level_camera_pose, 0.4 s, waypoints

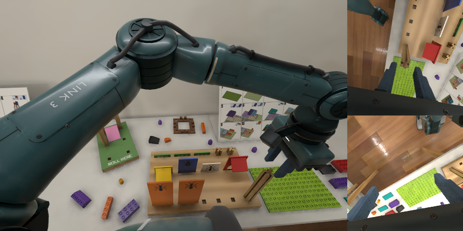R 438 302 44, 0 100 1, -96 -1 27, 110. L 254 344 203, 0 100 0, -7 0 100, 33. Base. Camera 583, 0 66 75, 100 0 0
R610575261500600501404499527110 L563586301500600500493500600033 B500500500

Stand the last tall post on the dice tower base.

L563600301500600500494500600033
